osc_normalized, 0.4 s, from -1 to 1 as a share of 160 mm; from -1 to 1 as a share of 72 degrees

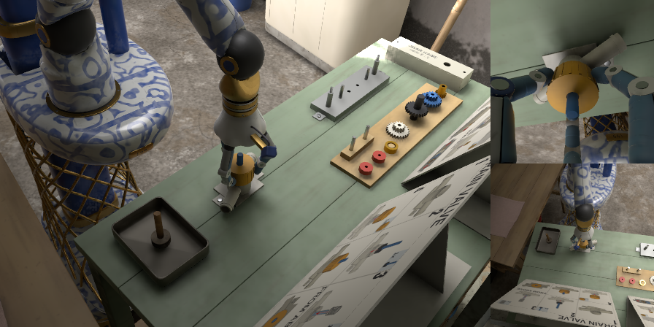R 447 133 57, 1 2 -100, -60 -80 -2, 48, tips 0 -32 146, 28 16 146, -27 16 146. Camera 937 -275 717, -53 46 -71, 63 78 3

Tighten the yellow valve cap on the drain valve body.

[0.004, -0.003, 0.001, 0.001, 0.006, -0.244, 0.33, 0.000, -0.139, 0.049, 0.168, 0.099, 0.076, -0.166, 0.096, 0.075]
